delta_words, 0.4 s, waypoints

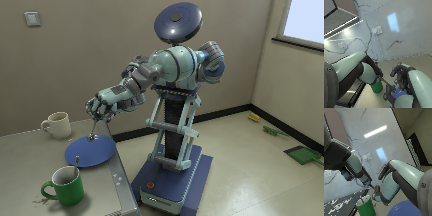R -232 398 656, -23 33 -92, -88 -48 5, 11, tips 17 29 106, 17 66 108, 6 43 74, -10 40 66. L -216 375 633, -50 86 -6, 59 40 70, 0, tips 15 -42 124, 24 -50 125, 6 -52 125, -10 -44 55. Camera 586, 0 48 88, 100 0 0

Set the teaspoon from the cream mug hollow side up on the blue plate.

R left 2 down 10 near 29 tipnear 6 ccw 5 tipright 6 open 1t500500500i500500500m500500500r500500500 L right 0t501491497i499506498m499504498r500501500
